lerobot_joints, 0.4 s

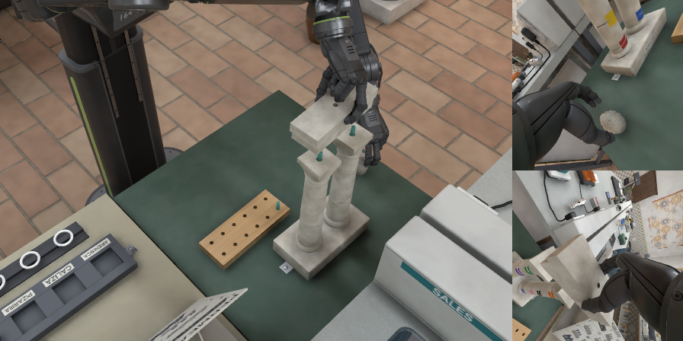R joints 116 -1 -117 58 84 -81 51, 649 -37 408, -5 -43 -90, 100 -5 -4, 52, tips 13 10 105, 20 75 107, 7 74 105, -8 36 47, -18 35 43. L joints 71 39 -103 72 74 -25 13, 613 194 65, 0 0 -100, -86 51 0, 56, tips 13 -5 105, 20 -73 106, 6 -74 105, -8 -34 55, -18 -33 50. Torso joints 755. Base. Camera 998 -636 1067, -42 48 -77, 76 66 0
{"right_j1.pos": 115.9, "right_j2.pos": -0.6, "right_j3.pos": -116.9, "right_j4.pos": 58.3, "right_j5.pos": 83.7, "right_j6.pos": -80.6, "right_j7.pos": 50.5, "right_grip.pos": 65, "right_thumb_x.pos": 12.9, "right_thumb_y.pos": 9.9, "right_thumb_z.pos": 105.5, "right_index_x.pos": 20.0, "right_index_y.pos": 74.9, "right_index_z.pos": 107.2, "right_middle_x.pos": 6.5, "right_middle_y.pos": 74.4, "right_middle_z.pos": 105.2, "right_ring_x.pos": -8.1, "right_ring_y.pos": 35.6, "right_ring_z.pos": 46.8, "right_little_x.pos": -18.3, "right_little_y.pos": 34.7, "right_little_z.pos": 42.7, "left_j1.pos": 71.0, "left_j2.pos": 39.1, "left_j3.pos": -103.1, "left_j4.pos": 72.2, "left_j5.pos": 73.7, "left_j6.pos": -25.2, "left_j7.pos": 12.9, "left_grip.pos": 69, "left_thumb_x.pos": 12.6, "left_thumb_y.pos": -5.1, "left_thumb_z.pos": 104.8, "left_index_x.pos": 20.2, "left_index_y.pos": -73.2, "left_index_z.pos": 105.6, "left_middle_x.pos": 5.5, "left_middle_y.pos": -73.7, "left_middle_z.pos": 105.5, "left_ring_x.pos": -8.1, "left_ring_y.pos": -33.8, "left_ring_z.pos": 55.3, "left_little_x.pos": -17.9, "left_little_y.pos": -33.1, "left_little_z.pos": 50.0, "t1.pos": 754.9, "forward.pos": 0.0, "left.pos": 0.0, "turn_left.pos": 0.0}

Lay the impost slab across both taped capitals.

{"right_j1.pos": 110.8, "right_j2.pos": -2.4, "right_j3.pos": -114.0, "right_j4.pos": 54.3, "right_j5.pos": 78.3, "right_j6.pos": -81.3, "right_j7.pos": 51.3, "right_grip.pos": 46, "right_thumb_x.pos": 13.4, "right_thumb_y.pos": 45.9, "right_thumb_z.pos": 95.4, "right_index_x.pos": 18.1, "right_index_y.pos": 62.1, "right_index_z.pos": 107.9, "right_middle_x.pos": 4.9, "right_middle_y.pos": 53.8, "right_middle_z.pos": 100.7, "right_ring_x.pos": -8.2, "right_ring_y.pos": 35.3, "right_ring_z.pos": 47.1, "right_little_x.pos": -17.9, "right_little_y.pos": 34.3, "right_little_z.pos": 43.1, "left_j1.pos": 71.0, "left_j2.pos": 39.3, "left_j3.pos": -103.1, "left_j4.pos": 72.6, "left_j5.pos": 73.3, "left_j6.pos": -25.1, "left_j7.pos": 13.3, "left_grip.pos": 70, "left_thumb_x.pos": 12.6, "left_thumb_y.pos": -5.2, "left_thumb_z.pos": 104.8, "left_index_x.pos": 20.2, "left_index_y.pos": -73.1, "left_index_z.pos": 105.6, "left_middle_x.pos": 5.5, "left_middle_y.pos": -74.1, "left_middle_z.pos": 105.5, "left_ring_x.pos": -8.2, "left_ring_y.pos": -34.0, "left_ring_z.pos": 54.5, "left_little_x.pos": -17.4, "left_little_y.pos": -33.3, "left_little_z.pos": 49.8, "t1.pos": 755.3, "forward.pos": 0.0, "left.pos": 0.0, "turn_left.pos": 0.0}
